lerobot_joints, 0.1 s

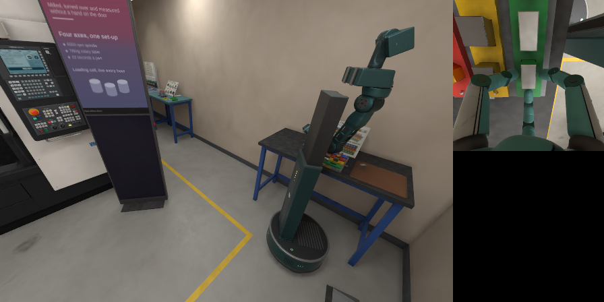R joints -123 9 96 -44 -107 -101, -31 318 55, 7 -5 -100, -87 -48 -4, 41, tips 0 -29 152, 25 15 152, -25 14 152. Torso joints 824. Base. Camera -509 -1096 775, -17 85 -50, 97 22 4
{"j1.pos": -122.7, "j2.pos": 9.1, "j3.pos": 96.2, "j4.pos": -44.3, "j5.pos": -106.9, "j6.pos": -100.6, "grip.pos": 28, "thumb_x.pos": 0.0, "thumb_y.pos": -29.3, "thumb_z.pos": 152.1, "index_x.pos": 25.2, "index_y.pos": 14.6, "index_z.pos": 152.0, "middle_x.pos": -24.6, "middle_y.pos": 14.2, "middle_z.pos": 151.9, "t1.pos": 824.3, "forward.pos": 0.0, "left.pos": 0.0, "turn_left.pos": 0.0}

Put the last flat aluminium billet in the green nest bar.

{"j1.pos": -122.3, "j2.pos": 10.0, "j3.pos": 100.5, "j4.pos": -45.5, "j5.pos": -110.0, "j6.pos": -105.1, "grip.pos": 29, "thumb_x.pos": 0.0, "thumb_y.pos": -29.7, "thumb_z.pos": 152.0, "index_x.pos": 25.3, "index_y.pos": 14.9, "index_z.pos": 152.0, "middle_x.pos": -26.8, "middle_y.pos": 15.6, "middle_z.pos": 153.2, "t1.pos": 824.3, "forward.pos": 0.1, "left.pos": -0.1, "turn_left.pos": 0.0}
